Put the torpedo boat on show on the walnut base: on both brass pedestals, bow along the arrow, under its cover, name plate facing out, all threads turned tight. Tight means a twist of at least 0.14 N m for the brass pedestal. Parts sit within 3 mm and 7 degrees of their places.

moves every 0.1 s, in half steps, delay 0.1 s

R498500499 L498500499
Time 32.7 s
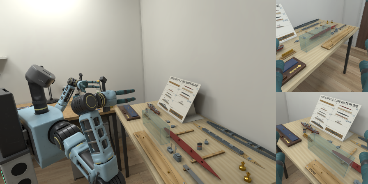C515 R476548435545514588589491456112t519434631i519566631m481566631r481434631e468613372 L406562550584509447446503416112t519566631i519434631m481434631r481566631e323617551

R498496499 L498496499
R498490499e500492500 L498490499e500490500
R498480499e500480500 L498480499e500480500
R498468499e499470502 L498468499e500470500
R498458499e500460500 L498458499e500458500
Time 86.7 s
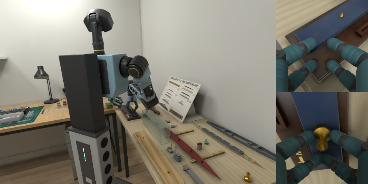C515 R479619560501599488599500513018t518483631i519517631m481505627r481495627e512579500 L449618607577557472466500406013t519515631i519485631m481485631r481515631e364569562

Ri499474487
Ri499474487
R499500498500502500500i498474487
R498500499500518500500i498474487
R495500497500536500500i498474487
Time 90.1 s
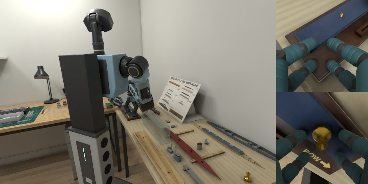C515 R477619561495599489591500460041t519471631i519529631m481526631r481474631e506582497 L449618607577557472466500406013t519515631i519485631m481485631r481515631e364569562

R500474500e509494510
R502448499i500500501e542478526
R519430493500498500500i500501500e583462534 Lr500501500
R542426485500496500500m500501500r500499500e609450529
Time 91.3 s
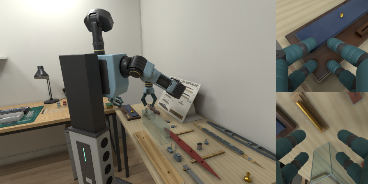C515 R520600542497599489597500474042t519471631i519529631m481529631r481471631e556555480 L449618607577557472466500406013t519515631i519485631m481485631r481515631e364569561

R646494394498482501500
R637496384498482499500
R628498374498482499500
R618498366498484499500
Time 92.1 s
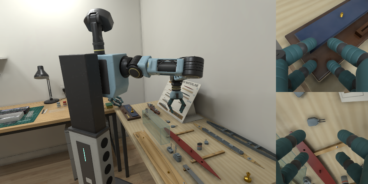C515 R561600500499599488600500494042t519471631i519529631m481529631r481471631e559515437 L449618607577557472466500406013t519515631i519485631m481484631r481515631e365569562

R599494350498484501500
R597494349498484501500 Lm500499501
R592494346499484498500
R587496343499482498500 Lr500501501
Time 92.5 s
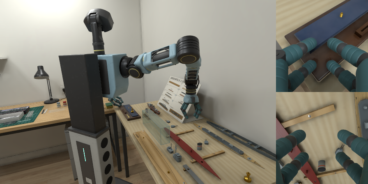C515 R578599475500599488600501503042t519471631i519529631m481529631r481471631e550498428 L449618607577557472466500406013t519515631i519485631m481484631r481515631e365569562

R579500341499482498500
R569502337498482499500 Lm500499501
R560506334498482499500
R551510330498482499500
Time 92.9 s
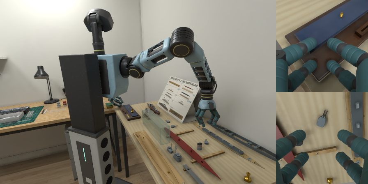C515 R589600452501599489599500512042t519471631i519529631m481529631r481471631e545493425 L449618607577557472466500406013t519515631i519485631m481484631r481515631e365569562

R542512328498484499500 Lm500500501
R536516327498484501500
R529518325498482501500
R525522326498482501500
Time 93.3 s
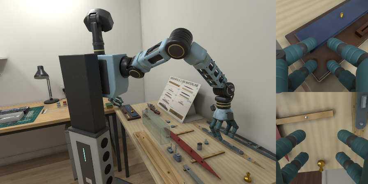C515 R597602420502599489598500522042t519471631i519529631m481529631r481471631e540496419 L449618607577557472466500406013t519515631i519485631m481485631r481515631e364569562

R517524334498482499500
R510526349498484499500
R504524379498486499500
R501518409498490501500
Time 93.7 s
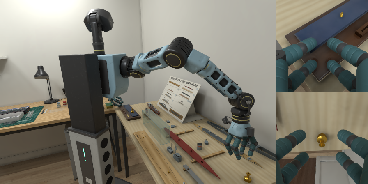C515 R599606393504599489595500531042t519471631i519529631m481529631r481471631e538505414 L449618607577557473466500406013t519515631i519485631m481485631r481515631e364569562

R501510448
R500504477
Lr500501500
hold
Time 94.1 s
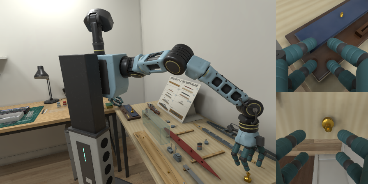C515 R600608386504599489594500533042t519471631i519529631m481529631r481471631e538509413 L449618607577557473466500406013t519515631i519485631m481485631r481515631e364569562

Lm500500499
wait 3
Lm500501501
R497498505
hold
R499498502
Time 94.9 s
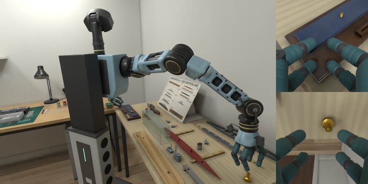C515 R600608387504599489594500533042t519471631i519529631m481529631r481471631e538509413 L449618607577557472466500406013t519515631i519485631m481485631r481515631e364569562

hold
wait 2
R509520494t500502500i500497500m500497500r500504500 Lm500501500
R519540487t500508498i500487497m500487497r500513497
R525558483t500503500i500494499m500494499r500506499
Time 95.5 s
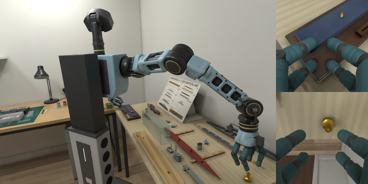C515 R600609386504599489594500533040t519472631i519528631m481527631r481473631e540512414 L449618607577557473466500406013t519515631i519485631m481485631r481515631e364569562

R523564486t500500501i500502500m500502500r500498500 Lr500500501
R514560492
R509554496i500505501m500505501e507566511
R504542501499498498500e486562495
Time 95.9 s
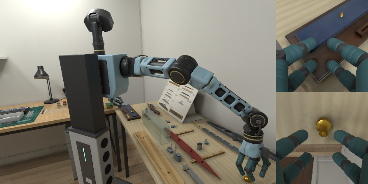C515 R603619384503599489594500533035t519473631i519525630m481525630r481476631e544521417 L449618607577557473466500406013t519515631i519485631m481485631r481515631e364569562

R500534500e476564488
R498524501e481544492
R496512501e488524495
R497504503498502501500
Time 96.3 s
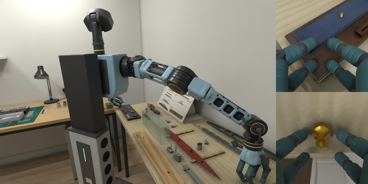C515 R604625384504599489594500534037t519473631i519527631m481527631r481474631e541531416 L449618607577557472466500406013t519515631i519485631m481484631r481515631e365569562

R499502502
Rt500498500
Lr500501501
Lm500502500
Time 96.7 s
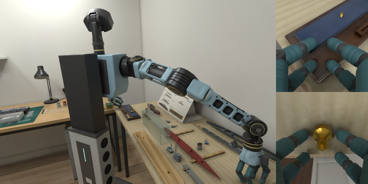C515 R604625384504599489594500533036t519474631i519526631m481527631r481474631e541532416 L449618607577557472466500406013t519515631i519485631m481485631r481515631e365569562

hold
Ri500501501 Lr500501500
R501504502t499498500 Lm500502499
hold
Lr500501500
R498504501t500498501i500502501
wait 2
Rt500504500i500495500m500495500r500505500 Lm500502500
Rt501511500i500488500m500488500r500511500 Lr500501501
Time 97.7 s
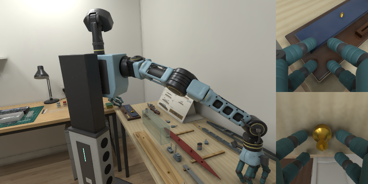C515 R604625384504599489594500533037t518473631i519526631m481527631r481474631e541532416 L449618607577557472466500406013t519515631i519485631m481485631r481515631e365569562

Rt501512500r500511500
Rt500512500i500488500m500488500r500511500
Rt500502499i500495499m500497499r500503499
Rt500508496i500484494m500488495r500512495
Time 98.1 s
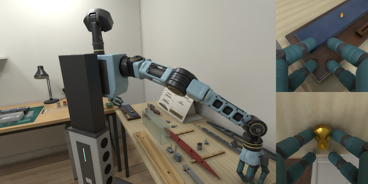C515 R604625384504599489594500533023t519482632i519521632m481516631r481484631e541532416 L449618607577557472466500406013t519515631i519485631m481485631r481515631e365569562

Rt500514492i500473487m500480489r500520489
Rt500517492i500471486m500479488r500521488
R496500501498498501500t500518493i500470486m500483491r500517491
R496478507498494501500m500485492r500515492e483482484
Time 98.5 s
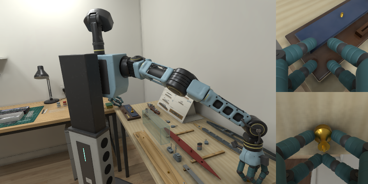C515 R604626384504599489594499533019t519484629i519519630m481505626r481495626e541532415 L449618607577557472466500406013t519515631i519485631m481485631r481515631e365569562

R495452520498486501500e476456473
R495422551500466500500t500515495i500474489m500488494r500512494
R493406584500446500500t500513496i500477491m500491496r500509496
R490404618500428500500t500515494i500475489m500488494r500512494 Lr500501501
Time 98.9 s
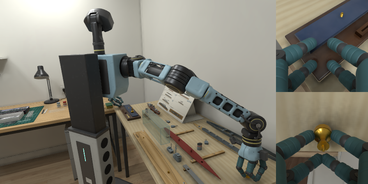C515 R604620387505599489592500540019t519484630i519519631m481505627r481494627e538526412 L449618607577557472466500406013t519515631i519485631m481485631r481515631e365569562

R489412639500418500500t500517493i500472487m500486492r500514492
R484426653500414500500t500518492i500471486m500484491r500516491
R480440660500414500500
R477454665502414501500
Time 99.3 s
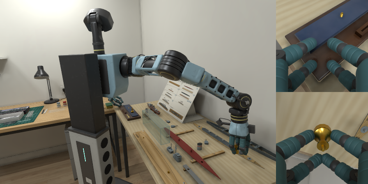C515 R602604410510599492562500578019t519484630i519519631m481505627r481495627e530511407 L449618607577557472466500406013t519515631i519485631m481485631r481515631e365569562

R477464667502414501500e501484504
R475468668502414501500e515500509
R475470668501414502500
R470472669502414501500
